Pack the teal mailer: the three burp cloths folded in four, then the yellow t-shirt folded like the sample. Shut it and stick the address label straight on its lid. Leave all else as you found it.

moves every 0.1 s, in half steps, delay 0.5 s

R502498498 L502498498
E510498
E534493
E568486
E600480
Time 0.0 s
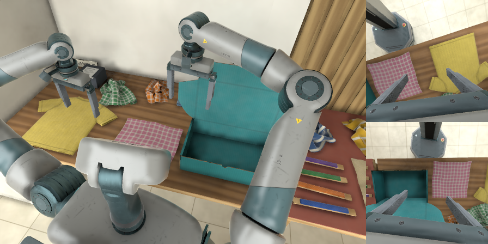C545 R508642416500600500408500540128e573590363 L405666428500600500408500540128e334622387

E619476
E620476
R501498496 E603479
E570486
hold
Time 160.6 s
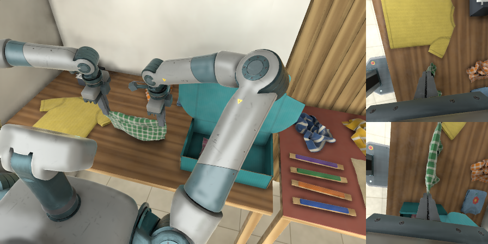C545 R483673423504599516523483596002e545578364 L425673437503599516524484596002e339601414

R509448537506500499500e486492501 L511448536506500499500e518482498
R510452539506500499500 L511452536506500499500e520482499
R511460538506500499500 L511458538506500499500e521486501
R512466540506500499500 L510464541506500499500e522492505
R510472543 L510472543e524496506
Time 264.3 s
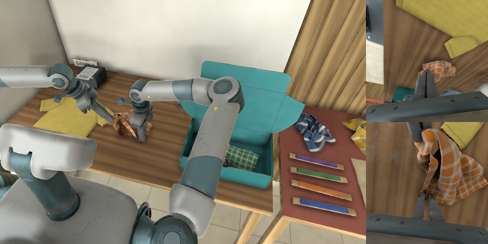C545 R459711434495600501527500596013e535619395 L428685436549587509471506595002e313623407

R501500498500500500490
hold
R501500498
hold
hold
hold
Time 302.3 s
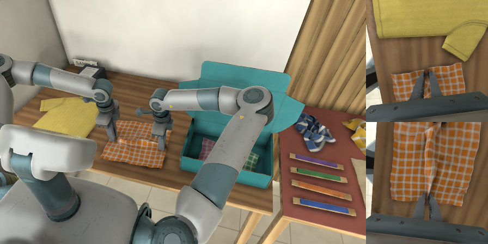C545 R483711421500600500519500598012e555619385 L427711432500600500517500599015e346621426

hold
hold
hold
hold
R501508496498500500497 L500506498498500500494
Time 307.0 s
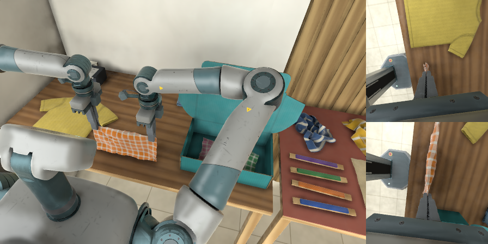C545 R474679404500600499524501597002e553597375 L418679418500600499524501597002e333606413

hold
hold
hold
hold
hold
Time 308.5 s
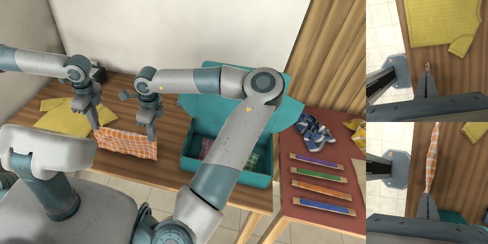C545 R474679404500600499524501597002e553597375 L418679418500600499524501597002e333606413

hold
R501504498498500500500 L502504500498502500500
R500512498496500501500 L502512500
R500518500 L502518501497502503500
R501520504494500501500 L503520503497500503500
R502520510494500501500 L504522509495500503500
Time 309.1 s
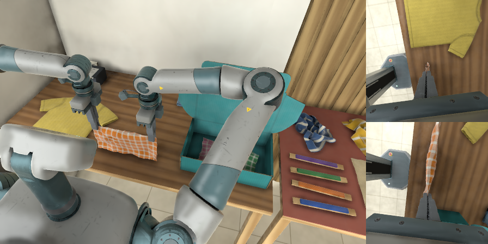C545 R474679404500600499524501597002e553597375 L418679418500600499524501597002e333606413

R504522517492500502500 L504522517492500502500e514514513
R506526525492500502500 L507524527492500502500
R508526533492500502500 L508526533492500502500
R509528535494500501500 L508528533494500501500
R508528533494500501500 L508528531494500501500
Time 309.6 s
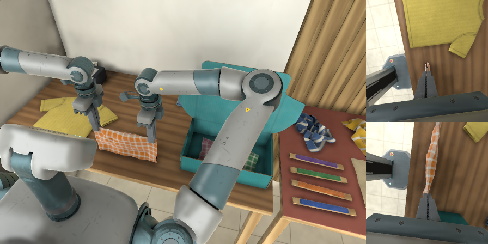C545 R474682405499600496524504597002e553600377 L418682419499600496524504597002e335608415

R507530529 L505528530494500501500
R507530529494500501500e494526518 L505528530
R507530529 L507530529496500501500
R507532529495502503500 L508532531496500501500
R507532529495500503500 L508532531494500501500
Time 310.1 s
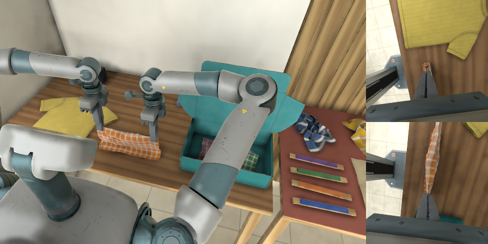C545 R476688411498599490524510597002e552607381 L420688425497600490524510597002e338612419

R508532531 L508532531494500501500
R508534531494500501500 L508532531494500501500
R506534533 L508534531
R506536533494500501500 L506536533496500501500e525522517
R509536535496500501500 L508536533496500501500
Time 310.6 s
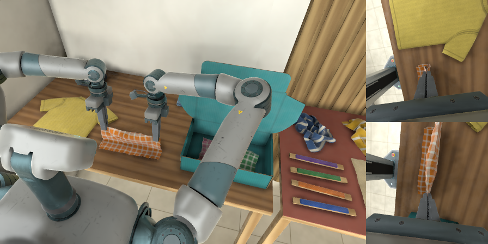C545 R477695418496599486524514596002e552612385 L421695432497599486524514596002e341617422

R508534533494500501500 L508534533494500501500
R508530531 L508530531
R505526528 L505526528
R506522523500500500500 L504520526
R505518519 L503516522500500500500
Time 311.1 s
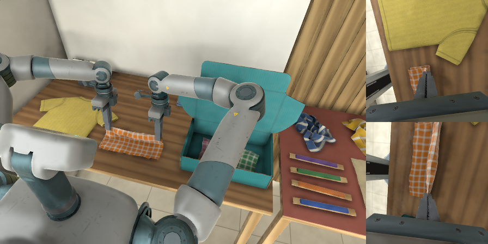C545 R479703425495598482524519595002e550620389 L422703439496598482524518595002e345621426

R504514517500500500500 L504512517
L503508512
hold
hold
hold
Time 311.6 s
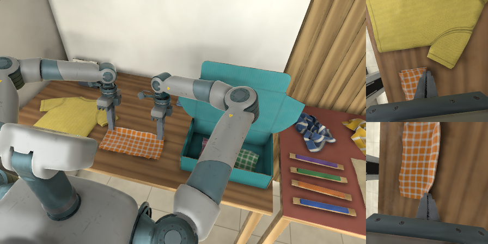C545 R480709431495598480524521595002e547625392 L423708446495598480524520595002e349626428

R500498500500500500510 L501498498500500502510
R500496502500500500522 L502496500500500502522
R501496504 L502496501
R501494506500500500512 L501494504500500500512
R502492508 L501492506
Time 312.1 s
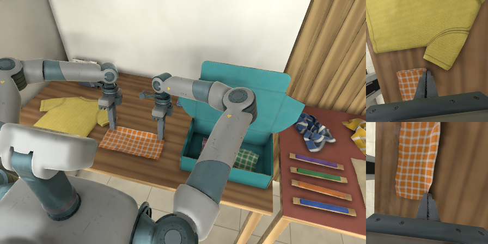C545 R480710433495598480524521595002e547626392 L424710447495598480524521595002e350627429

R500490510500500500504 L502490510500500500504
R502484516 L506486515
R506478523500500500504 L507480521500500500504
R506472525 L508472525
R504466524 L506466525e519486502
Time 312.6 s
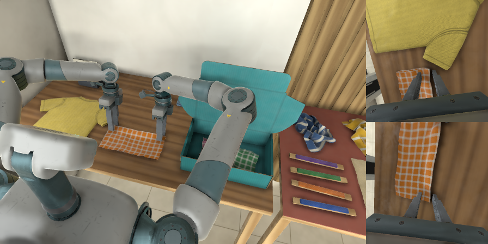C545 R480709434495598480524521595036e546626393 L424709448495598480524521595036e351626429

R495460514504490501500 L501460522504494499500
R486454503509480502500 L495454520506490501500
R474450494513474501500e487468497 L484450518510484500500
R467450490513472501500e486466495 L476448518511484502503
R462456489513470501500e483470498 L471450517511484502500
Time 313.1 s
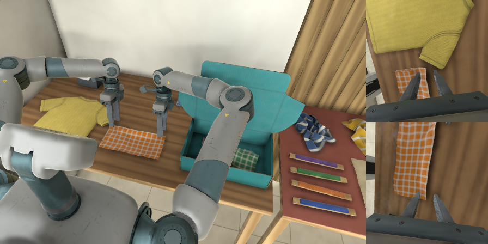C545 R481705439495598479524521595044e544625393 L425705453495598480524521595044e353625429

R462466489513468503500e484482502 L471454517511484502500
R464478488509464504500e484492504 L475462514508480500500
R467488490507458502503 L477468514508478500500
R469496489505454503500 L478474512506476501500
R469498489504452501500 L480474511504476501500
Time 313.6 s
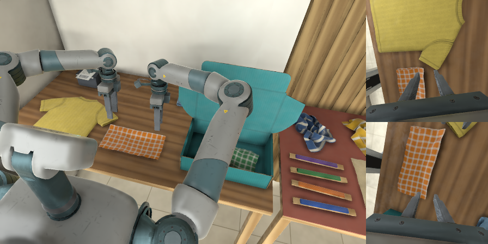C545 R476695439497599486507514599044e541618393 L422695457496599485515515598047e350619427

R470500489504450501500 L480476511504476501500
R470498489504450501500 L480476511504476501500
R470500489505450503500 L480478511506476501500
R470500489503452503500 L482478511504476501500e492486492
R472500486503452503500 L482480511504476501500
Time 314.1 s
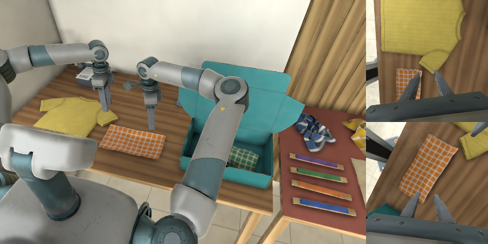C545 R468693437499600491477509597047e538617394 L416689461498599490499510600047e345616424

R472500486502450501500 L482480511504476501500
R472500486504450501500 L482482509506476501500
R470500489505450503500 L482484509506476501500
R472502488505452503500e483506508 L481486507504476501500
R474504488505452503503 L483486506504476501503
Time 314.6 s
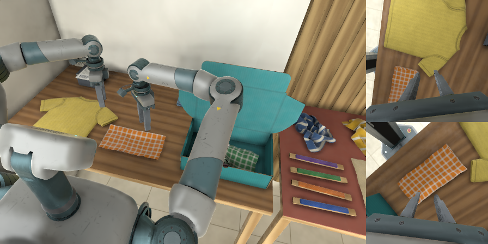C545 R462693435500600493444505582047e535619396 L412684463499600493482507598047e342613421

R474504488504450501500 L485488506504476501500
R472504486505450503500 L485490506506476501500
R472504486505450503500 L484492504506476501500
R474504488503454503500 L484494504504476501500
R483504490502468501500
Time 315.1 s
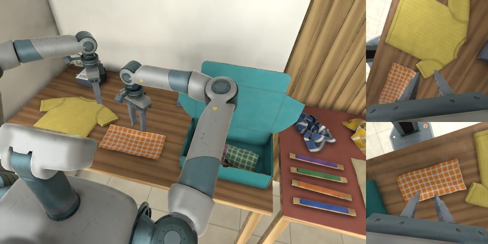C545 R456694433501600497418502557050e531620397 L408682466500600496464503593050e339611419

hold
hold
R501498498500498500500
hold
hold
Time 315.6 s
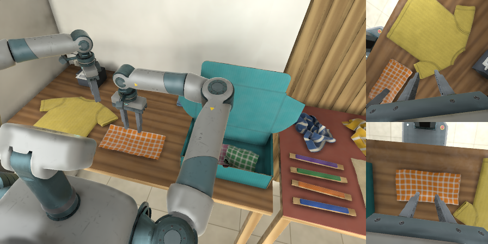C545 R450695431500600499404500526050e529622399 L405680467500600500449500586050e336611417

L500498498502498500500
hold
hold
L501496498500500500500
R501508496
R502526489500498500500
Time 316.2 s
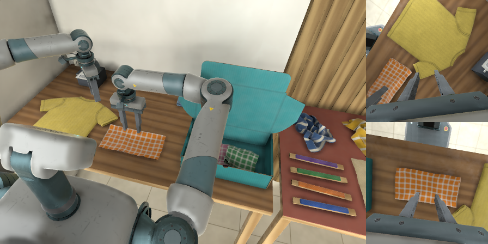C545 R450695431500600500403500524050e529622399 L405680467500600500449500586050e336610417

R502544483502496500500
R502548483502494500500
R502546485
R502538489
R500532492
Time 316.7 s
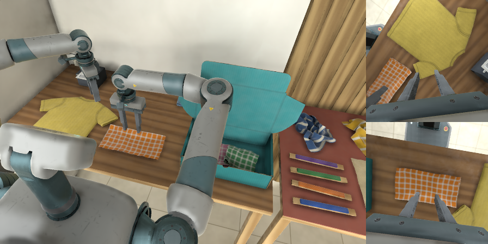C545 R450696431500600500403500524050e529623399 L404680467500600500448500585050e336610417

R501526494
R501518496
hold
hold
hold
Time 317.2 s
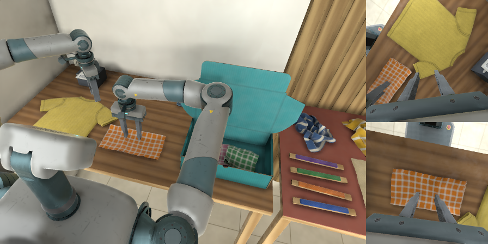C545 R450705428500600500402500521050e530628400 L405680467500600500448500585050e336610417

hold
R501506498
R501518498
R501526498
R500522498
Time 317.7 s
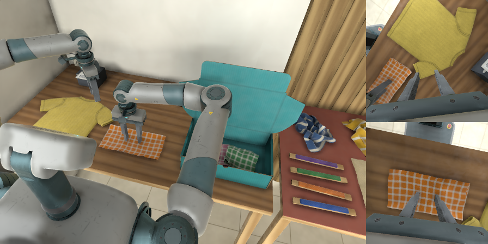C545 R450708428500600500402500521050e530630400 L405680467500600500448500585050e336610417

R500516498
R500514498500500500497
R500512498
R501508498
R501508498500500500496
R501506498
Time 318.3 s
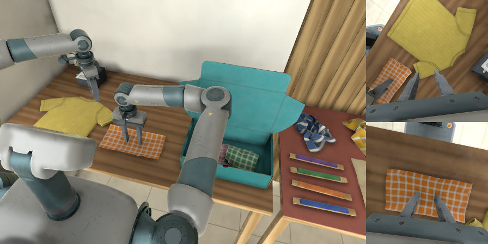C545 R450711428500600501402500521050e530632401 L405680467500600500448500585050e336610417

R501506498500500500497 L501498498
hold
R501506498500500500495
hold
R501504498500500500497
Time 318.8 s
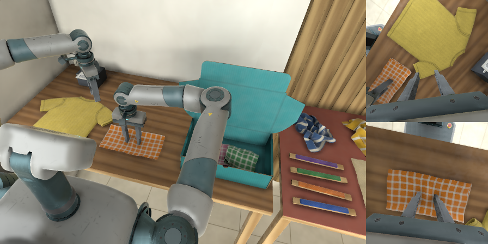C545 R450711428500600500402500521044e529632401 L404680467500600500448500585050e336611417

hold
R501506498500500500494
hold
hold
hold
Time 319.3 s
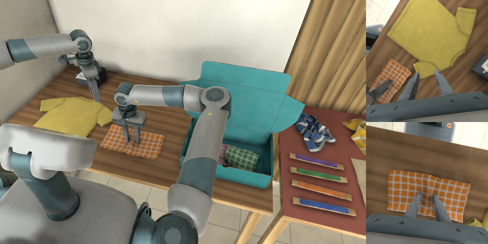C545 R450711428500600500402500521034e529632401 L404680467500600500448500585050e336611417

R501506498500500500493
hold
R501506498500500500497
hold
R501506498500500500495
hold
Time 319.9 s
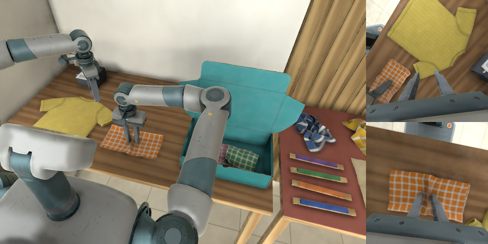C545 R450711428500600500402500521022e529632401 L404680467500600500448500585050e336611417

hold
hold
R503506497500500500494
hold
R501506498500500500497
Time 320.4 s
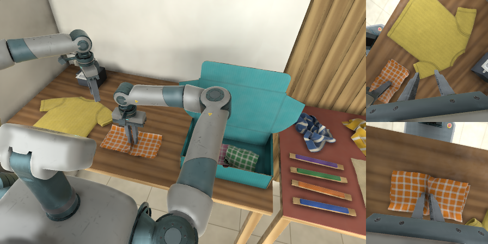C545 R450711428500600500402500521015e529632401 L404680467500600500448500585050e336611417

hold
hold
hold
hold
hold
hold
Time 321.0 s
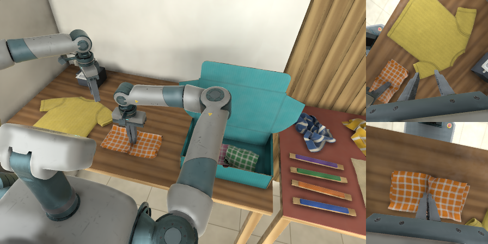C545 R450711428500600500402500521003e529632401 L404680467500600500448500585050e336611417

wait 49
R501500498500500500509
R503502497
hold
R501502498500500500494
R501502498500500500494
R501502498500500500495
hold
R501502498500500500495
hold
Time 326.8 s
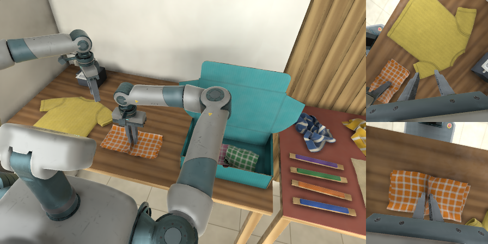C545 R450711428500600500402500521011e530632401 L404680467500600500448500585050e336611417

hold
hold
R503502497500500500510
R503502497500500500509
hold
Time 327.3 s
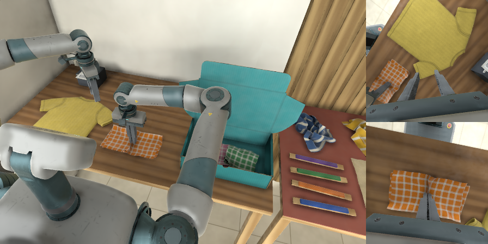C545 R450711428500600500402500521002e529632401 L405680467500600500448500585050e336611417

R501502498500500500497
hold
R501502498500500500504
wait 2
R501502498500500500511
hold
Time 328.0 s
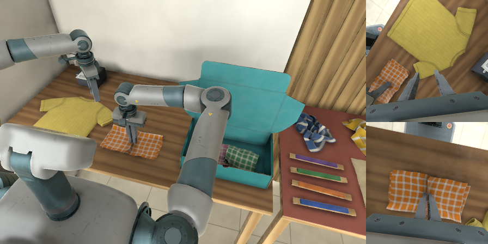C545 R450711428500600500402500521006e530632401 L405680467500600500448500585050e336611417

R501504498
hold
R501504498500500500511
hold
hold
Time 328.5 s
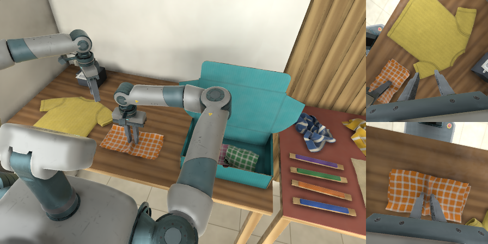C545 R450711428500600500402500521021e530632401 L405680467500600500448500585050e336611417

hold
hold
hold
R501502498
hold
R501504498
hold
hold
hold
hold
R501502498
hold
R501504498
hold
hold
hold
hold
R501502498
hold
R501504498
hold
hold
hold
hold
R501502498
hold
R501504498
hold
hold
hold
hold
R501502498
hold
R501504498
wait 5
R501502498
hold
R501504498
hold
hold
hold
hold
R501502498
R501502498500500500510
hold
hold
hold
hold
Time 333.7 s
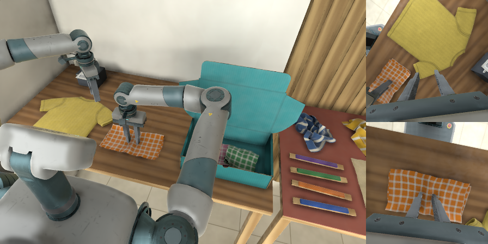C545 R450711428500600500402500521032e530632401 L405680467500600500448500585050e336611417

hold
R502486500500500500505
R502476500500502500513
R502476501
R503484503500502500508
R504494507
R504496509
hold
